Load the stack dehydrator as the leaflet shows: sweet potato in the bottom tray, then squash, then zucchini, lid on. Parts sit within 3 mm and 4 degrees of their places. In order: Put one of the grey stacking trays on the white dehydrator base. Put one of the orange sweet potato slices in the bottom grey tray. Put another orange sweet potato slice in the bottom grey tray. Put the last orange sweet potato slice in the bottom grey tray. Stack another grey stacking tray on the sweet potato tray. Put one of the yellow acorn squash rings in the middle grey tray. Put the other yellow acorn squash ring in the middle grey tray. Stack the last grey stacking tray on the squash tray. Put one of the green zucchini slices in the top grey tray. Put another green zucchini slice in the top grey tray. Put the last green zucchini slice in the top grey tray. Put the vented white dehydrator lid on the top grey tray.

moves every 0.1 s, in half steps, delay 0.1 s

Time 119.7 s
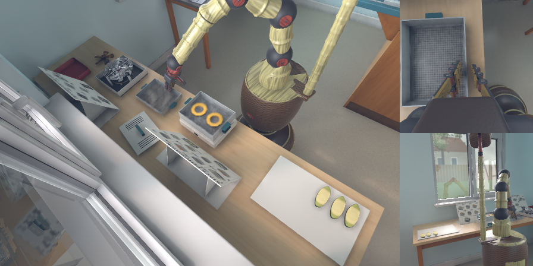C559 R427749481468591527564500576026e526615468

hold
R503496500500500500474
hold
hold
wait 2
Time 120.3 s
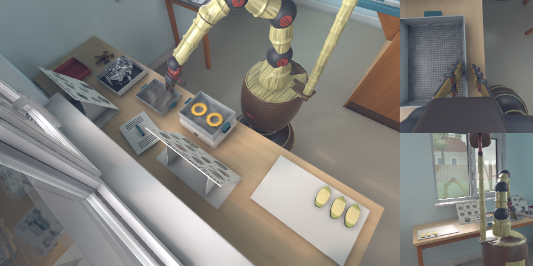C559 R428750481468591527564500577026e526616468

hold
hold
hold
hold
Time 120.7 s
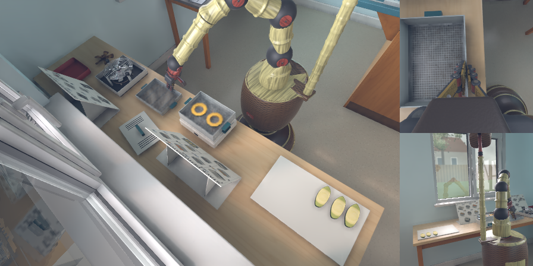C559 R428750481468591527564500577003e526616468

hold
hold
hold
R500470500
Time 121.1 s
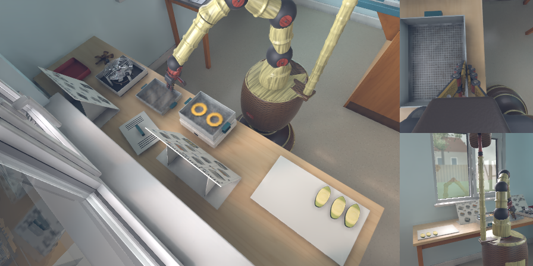C559 R428750481468591527564500577003e526616468

R501440499
R509406492
R521392484
R534390472500502503500
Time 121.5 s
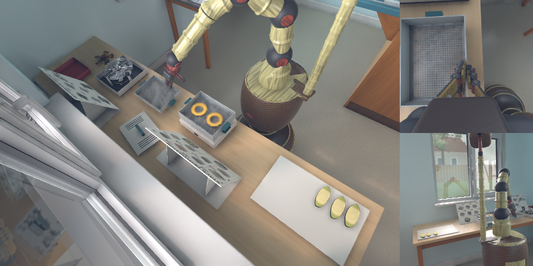C559 R428740480469591527564500577002e531611468

R549398462
R561412451
R571424445499500501500
R579438438499502501500
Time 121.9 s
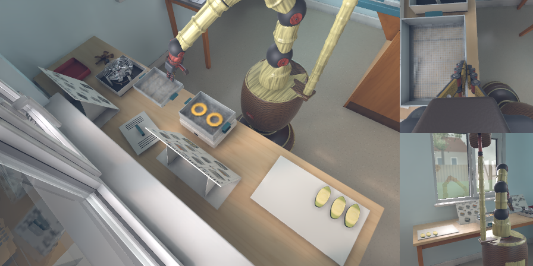C559 R437720473467590527565501576002e547602467

R585448433499502501500
R588458430
R589466429499502501500
R591474428
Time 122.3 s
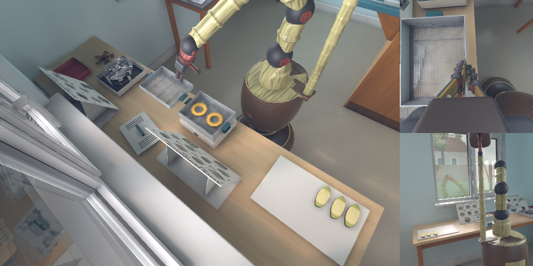C559 R454710460466590527565502576002e564597467

R591480428
R591486428497500500500
R592492429
R594500428497502500500
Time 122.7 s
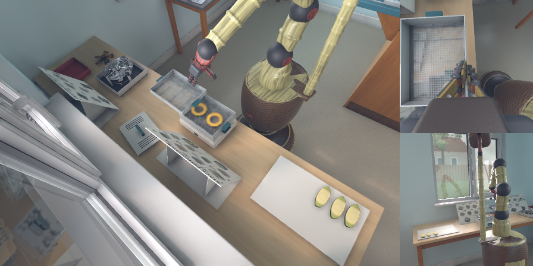C559 R472706445465590527566503575002e577596470

R592506429497502500500
R589514429
R582522436497500500500
R564530452
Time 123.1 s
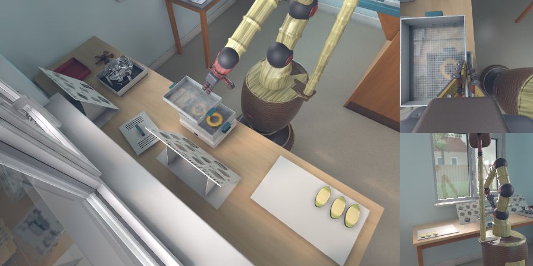C559 R491707431465589527567504575002e583596473

R543530470497500500500
R521520487
hold
hold
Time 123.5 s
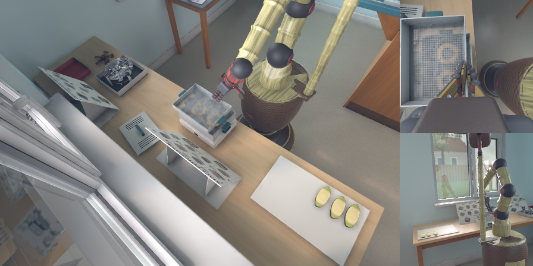C559 R500713423464590527567504575002e582597472

hold
hold
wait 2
R498496504
hold
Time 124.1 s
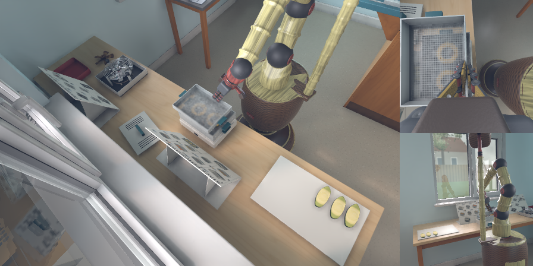C559 R500713423465590526567504575002e582597472

hold
hold
R508508501497500503500
R517518498
R518520500497498503500
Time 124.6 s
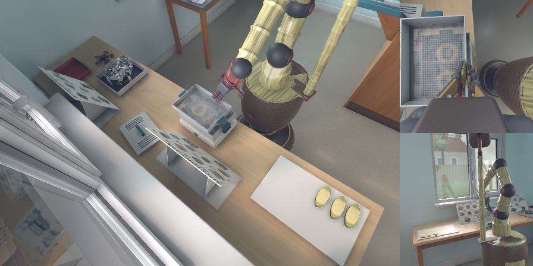C559 R500713423465590526567505574002e582597472

R514514501
R510510505
R508508503
R508504503500500500500
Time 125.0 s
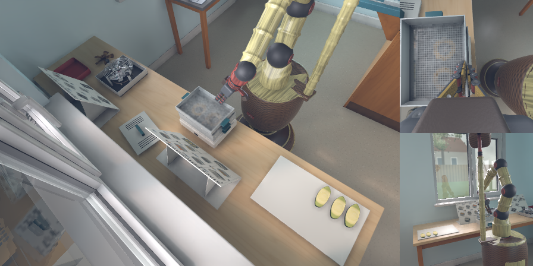C559 R503718423463590525566506575002e583597473

R510502502
R505500503500500497500
R501500501500500494500
R497502500501500492500
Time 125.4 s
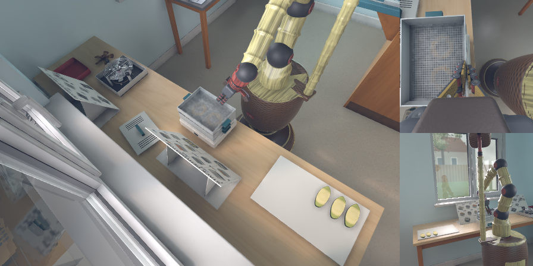C559 R505719423464590525566506575002e583598473

R499502501
R500500503500500497500
R501498504
hold
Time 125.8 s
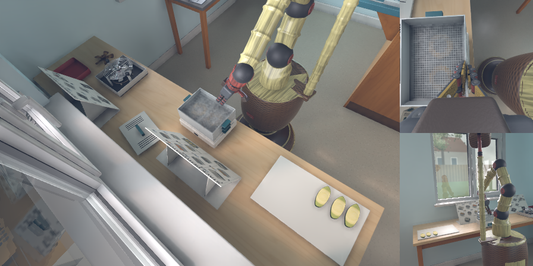C559 R505720423468591526566502575002e581597471

hold
R500498503500500500514
hold
hold
hold
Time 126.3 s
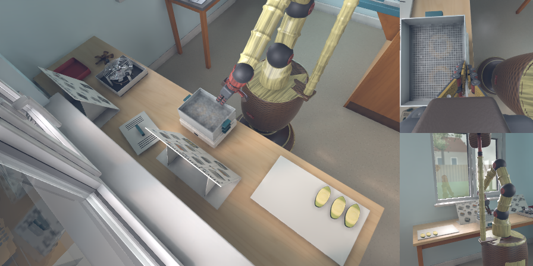C559 R505720423468591526566502575003e581597471

hold
hold
hold
hold
R501472501
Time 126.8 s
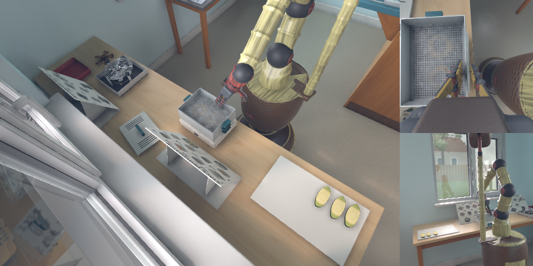C559 R505720423468591526566502575020e581597471

R503442500500500500535
R513410494499496499500
R529398488500490497500
R553404466499482496500
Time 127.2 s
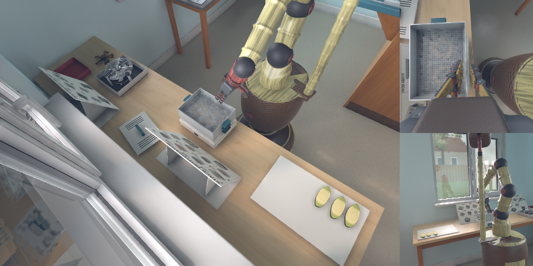C559 R505713423468591526566502575020e585596475

R576422444499472493500
R590442426499464490500
R594454419498458489500
R596466418498458489500
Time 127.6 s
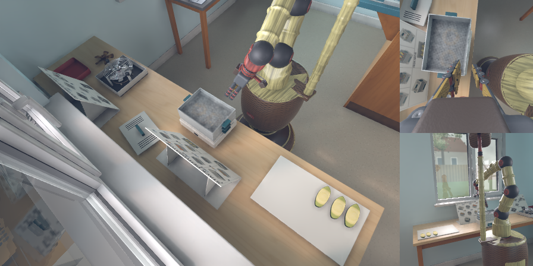C559 R520694412467593519550500586036e589595485

R596474415498460491500
R596482412498462491500
R599490410496462493500
R598494408498464494500
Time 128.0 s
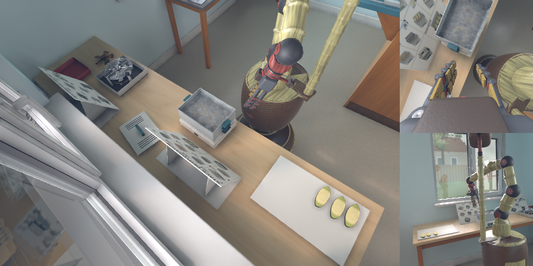C559 R537689397468594510527499596055e586594485

R596500410496464496500
R595504408496466496500
R595510408496466496500
R594514407496466498500
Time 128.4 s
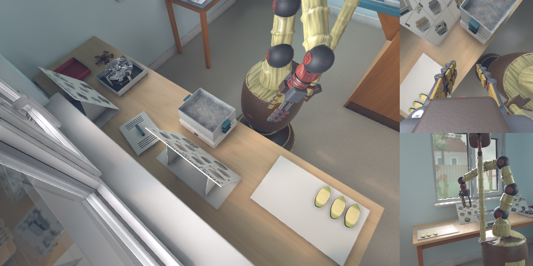C559 R559689376469595500499500600055e583593476

R591520406496466498500
R590526405496466498500
R588534406496464501500
R584540407496464501500
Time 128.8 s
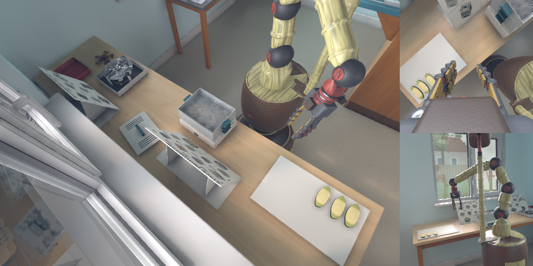C559 R575692359469595492479501598055e584594461

R581546407496464501500
R575554407494464502500
R571562408494462505500
R564570412494462505500
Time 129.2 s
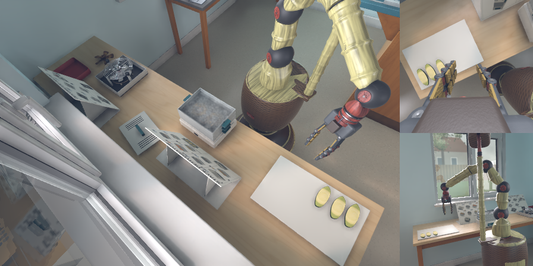C559 R592700340470594484456501590055e590598443

R558580414494462505500
R547590421494466505500
R539598426495470507500
R527602436496476504500
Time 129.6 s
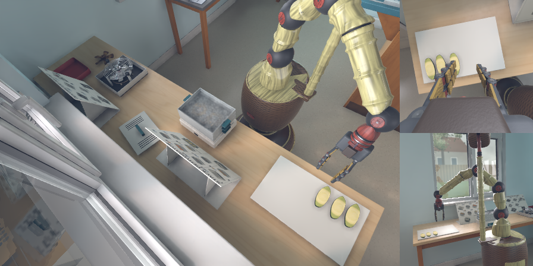C559 R606718319471592473433500574055e597606427

R515600447497484503500
R505578463496490501500
R500556479
R499528493
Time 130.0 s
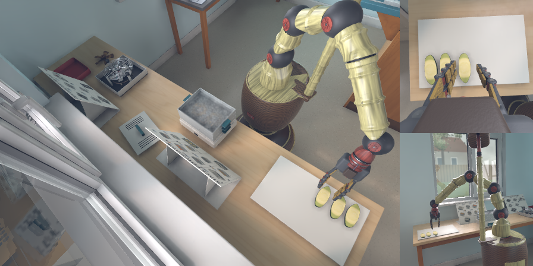C559 R610737308472591469424499565055e602617413

R499508499
hold
hold
R501520501
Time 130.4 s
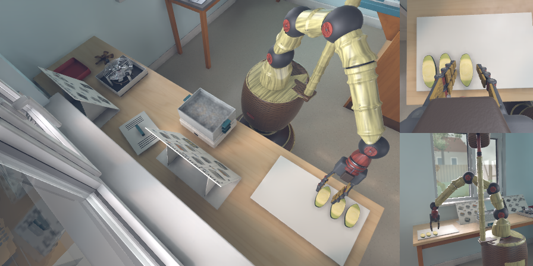C559 R609741306472591468424500565055e602619411

R501540501500502500500
R503548503
R501532501
R500514503
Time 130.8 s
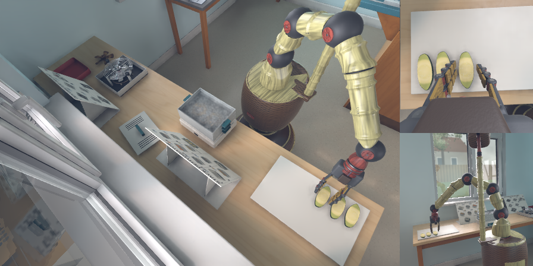C559 R610747306472591468424500565055e604622408

hold
hold
R500500503500500500487
hold
hold
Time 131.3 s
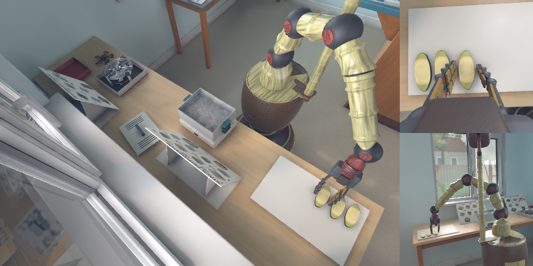C559 R610750306472591468424500565055e604623407

hold
hold
hold
hold
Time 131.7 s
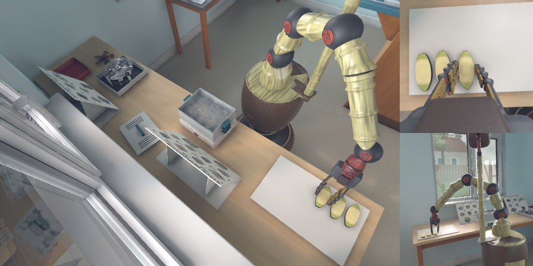C559 R610750306473591468424501565045e604623407

hold
R498474504
R494446508
R481410517
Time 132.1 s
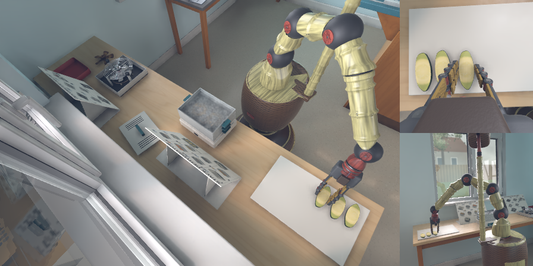C559 R610749306472591468424500565043e604622408

R461398537
R440402556
R422418569
R413432577
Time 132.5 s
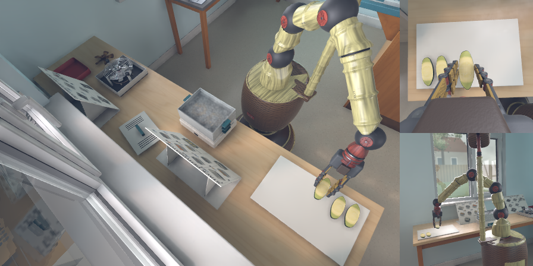C559 R603731312473590467424501565043e598611420

R407442579
R404452585501502501500
R403458586
R401464587
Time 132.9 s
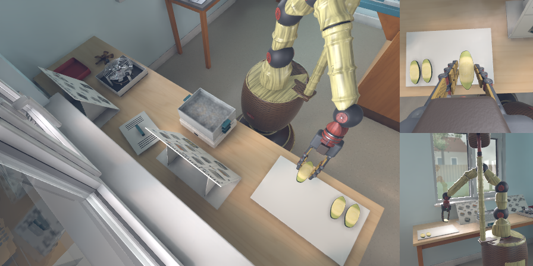C559 R587721326473590467424501565043e588602438

R401468587
R400472589501502501500
R400472589
R400474589
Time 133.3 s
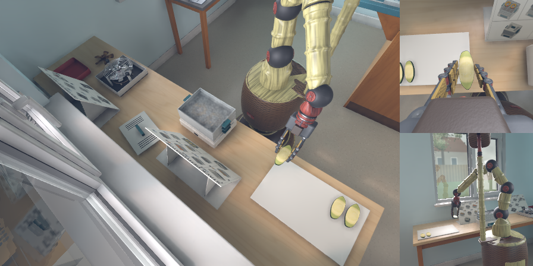C559 R567714343473590467424501565043e583597457

R400478589501502501500
R400482589
R398482590501504501500
R398484590
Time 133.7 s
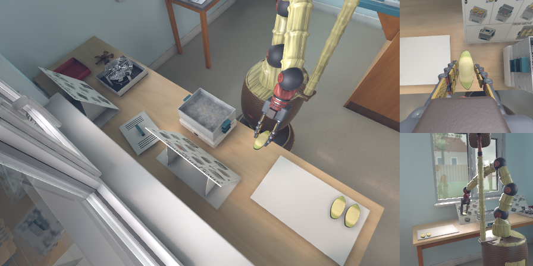C559 R544710363473590467424501565043e583595473

R398486590
R397488588
R397490591501502501500
R397492591
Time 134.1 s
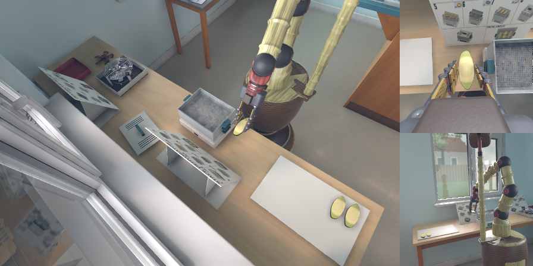C559 R523707380473590467425501566043e588594481

R397492591
R397496591
R396498594
R395500593
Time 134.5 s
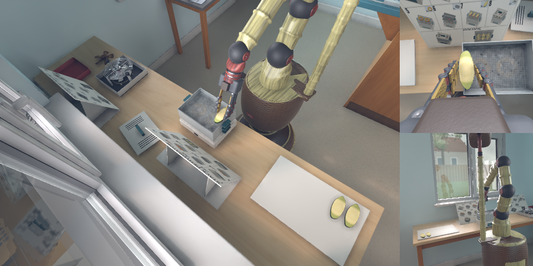C559 R502706398473590467425502566043e591594479

R397502591501504501500
R403506586
R411510581
R434514564
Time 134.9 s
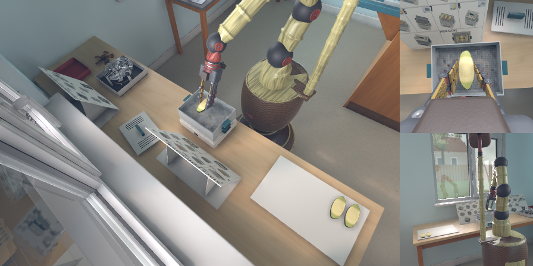C559 R482707415473590467425502567043e584594473

R453514544
R477510523
hold
R500498503
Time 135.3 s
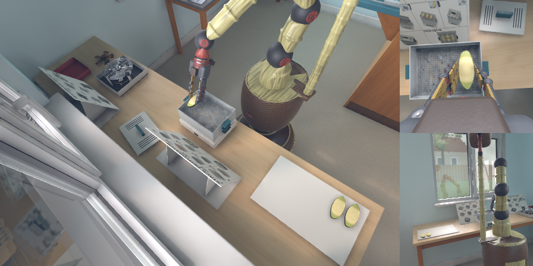C559 R471710424473590467426502567043e577595471

hold
R501500501501500501500
R501516501
R501534501501500501500
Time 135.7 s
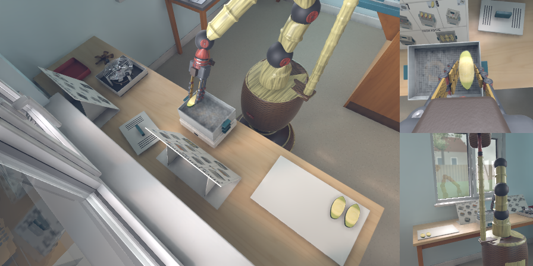C559 R471710425472590468426500567043e577595471

R500540500
R500534500
R501526501
R503520503
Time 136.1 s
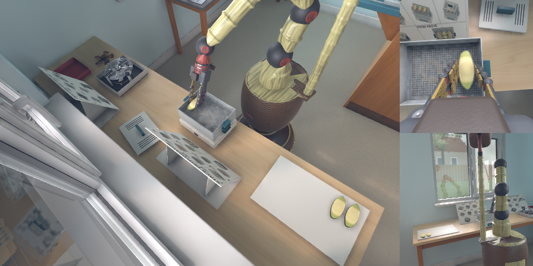C559 R471718424471591469426500567043e573596470

R503510503
hold
hold
hold
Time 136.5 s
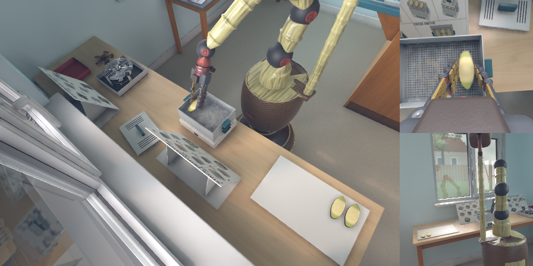C559 R471721425471590469426500567043e571597469

hold
R503498500500500500508
hold
hold
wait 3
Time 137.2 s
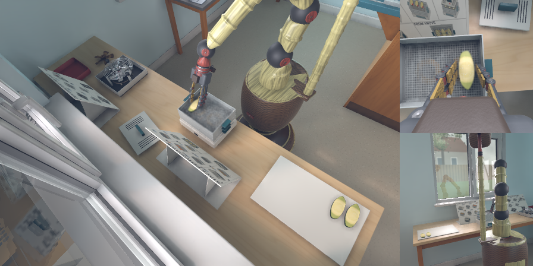C559 R471721424471590469426500567051e571597469

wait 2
R501470501
R501442499
R510410491
R527398479500498500500
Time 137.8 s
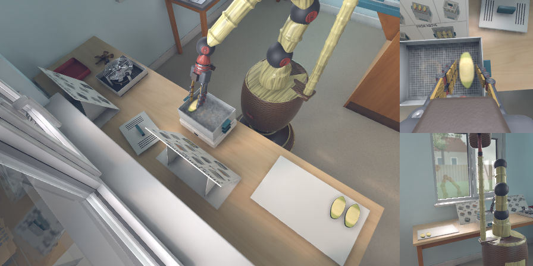C559 R471718424471590469426500567051e575596470

R552404457
R573424435
R590446421
R596456415500498500500
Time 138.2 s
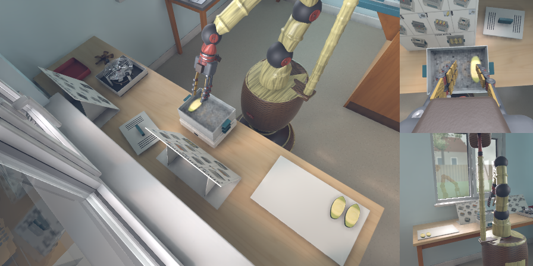C559 R481698416471590469426499567051e588593475

R599466415
R599470415
R600478414497496497500
R602480413
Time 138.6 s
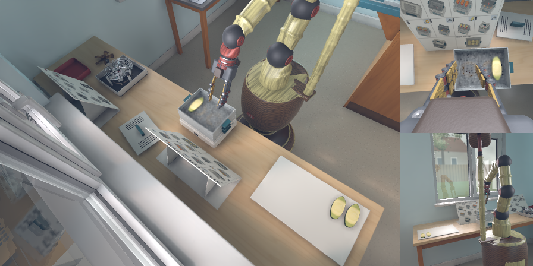C559 R500691399470590469426498567051e596593484

R602484413
R602488413
R602494413497496497500
R602496413
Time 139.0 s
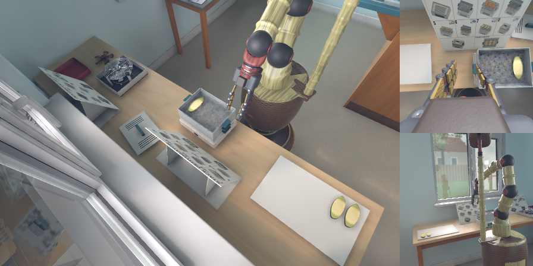C559 R521688382470590469425498566051e592593488

R602498413
R605500413
R605504413499496499500
R603506414
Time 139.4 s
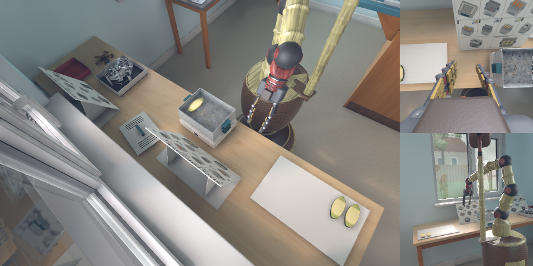C559 R541688364471590468424499565051e585592481

R602512416
R602514416
R602520416499496496500
R600522414
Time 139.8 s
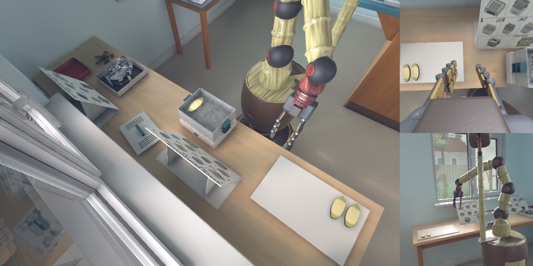C559 R562690346471590468424498565051e582592466

R600526414
R600530417
R599536418
R597540420497496500500
